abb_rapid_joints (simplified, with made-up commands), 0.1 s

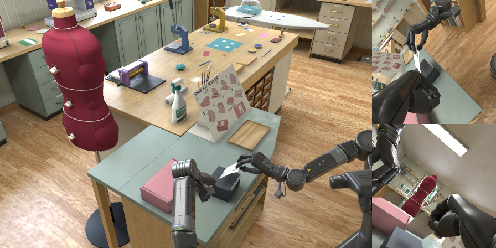R joints 128 33 -116 118 -3 -56 116, 609 -8 1014, 75 34 -56, 51 24 83, 0, tips 15 44 124, 21 54 126, 4 56 124, -13 50 121, -27 53 109. L joints 119 44 -85 77 119 -83 -43, 569 202 993, 4 8 -100, -20 98 7, 0, tips 15 -41 124, 21 -51 126, 4 -49 125, -13 -51 121, -27 -53 109. Torso joints 152. Base. Camera -93 692 1920, 69 -44 -58, -55 -84 -2
T_ROB_R: MoveAbsJ [128.3,33.5,-116.5,117.8,-2.9,-55.8,115.9], v10, fine, tool0;
T_ROB_R: g_MoveTo 0.0;
T_ROB_R: Set_thumb [14.9,43.8,123.5];
T_ROB_R: Set_index [20.6,54.3,125.5];
T_ROB_R: Set_middle [3.9,55.7,124.0];
T_ROB_R: Set_ring [-12.8,50.5,120.7];
T_ROB_R: Set_little [-27.4,52.9,109.4];
T_ROB_L: MoveAbsJ [119.4,43.9,-84.8,76.6,118.8,-83.2,-42.5], v10, fine, tool0;
T_ROB_L: g_MoveTo 0.0;
T_ROB_L: Set_thumb [14.8,-41.2,123.8];
T_ROB_L: Set_index [21.5,-51.1,125.5];
T_ROB_L: Set_middle [4.3,-49.4,125.2];
T_ROB_L: Set_ring [-12.9,-51.4,121.2];
T_ROB_L: Set_little [-27.2,-53.2,109.2];
Set_torso [151.6];
Set_base [0.0,0.0,0.0];

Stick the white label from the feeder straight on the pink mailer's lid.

T_ROB_R: MoveAbsJ [128.3,33.6,-116.5,117.9,-3.1,-55.8,115.9], v20, fine, tool0;
T_ROB_R: Set_thumb [16.1,54.1,119.6];
T_ROB_R: Set_index [20.0,46.8,122.6];
T_ROB_R: Set_middle [4.0,53.0,122.9];
T_ROB_R: Set_ring [-12.5,49.9,120.4];
T_ROB_R: Set_little [-27.4,53.0,109.4];
T_ROB_L: Set_thumb [15.6,-44.5,122.7];
T_ROB_L: Set_index [20.8,-49.1,124.8];
T_ROB_L: Set_middle [4.4,-48.0,124.0];
T_ROB_L: Set_ring [-12.8,-51.6,121.6];
T_ROB_L: Set_little [-27.5,-53.4,109.2];
Set_base [0.1,0.0,0.0];
